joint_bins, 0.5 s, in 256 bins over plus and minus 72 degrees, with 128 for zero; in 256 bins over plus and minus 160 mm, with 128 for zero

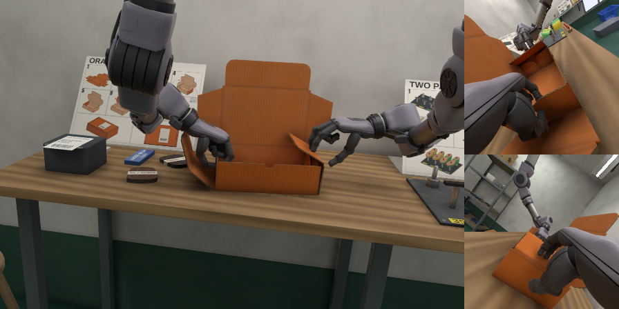R joints 6 10 53 -97 88 59, 369 -106 88, 0 58 -81, -1 81 58, 49, tips 15 14 124, 23 77 125, 5 79 125, -11 40 66, -27 37 60. L joints 1 13 65 -116 72 77, 370 160 34, -1 -17 -99, -19 97 -17, 0, tips 15 -37 108, 21 -50 109, 5 -45 63, -12 -43 54, -28 -40 51. Torso joints 648. Base. Camera -601 171 371, 96 -4 -29, -3 -100 6

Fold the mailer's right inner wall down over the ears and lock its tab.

127 125 133 122 125 132 138 128 128 128 128 128 128 128 128 128 128 128 128 128 128 128 128 128 128 128 128 128 1 128 128 128 128 128 128 128 128 128 128 128 128 128 128 128 128 128 128 128
